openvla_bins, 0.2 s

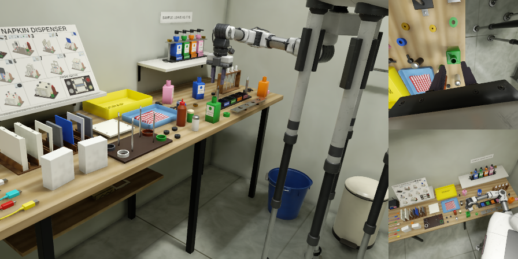R 108 -224 1599, -8 93 37, 88 24 -41, 36. Base. Camera 581, 8 -92 -38

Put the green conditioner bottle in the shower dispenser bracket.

124 142 129 132 81 108 84 128 128 128
